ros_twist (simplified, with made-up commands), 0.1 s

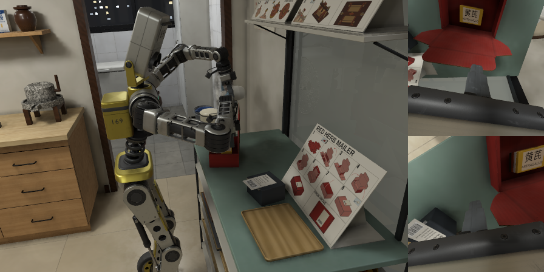R 409 -121 162, 13 13 -98, 25 95 16, 0. L 478 100 321, 23 -8 -97, 35 94 0, 0. Base. Camera 51 -1357 754, 17 90 -39, 98 -21 -6

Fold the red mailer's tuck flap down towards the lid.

right_twist: {linear: {x: 0.115, y: 0.007, z: 0.030}, angular: {x: 0.28, y: 0.29, z: 0.01}}
right_gripper: {position: 0.000}
left_twist: {linear: {x: 0.118, y: -0.061, z: -0.072}, angular: {x: -0.02, y: -0.06, z: 0.24}}
left_gripper: {position: 0.000}
cmd_vel: {linear: {x: 0.000, y: 0.000}, angular: {z: 0.00}}
